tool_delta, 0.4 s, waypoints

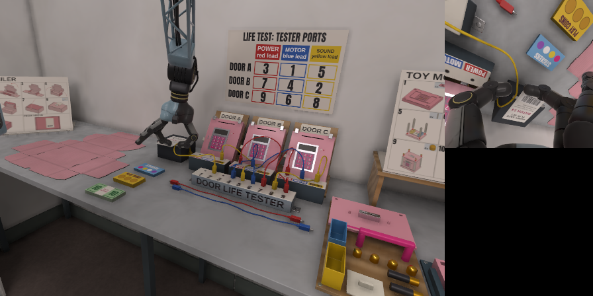R -165 315 877, -14 99 10, -99 -13 -3, 20, tips 0 -25 157, 30 121 160, 0 19 158, -30 123 159. Base. Camera 402, 2 34 94, 100 -5 0

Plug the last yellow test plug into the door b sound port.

R499500512500500500505t500500501i500504498m500504502r500502497 B500500500
